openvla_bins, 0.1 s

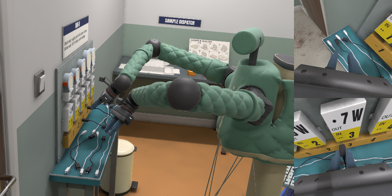R -286 45 1852, -77 58 27, 7 -34 94, 17. L -174 154 1599, -62 76 -18, -59 -31 74, 28. Base. Camera 1591, 8 -94 -33

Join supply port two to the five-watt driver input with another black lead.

126 128 128 128 128 128 19 126 131 127 129 123 126 53 128 128 128
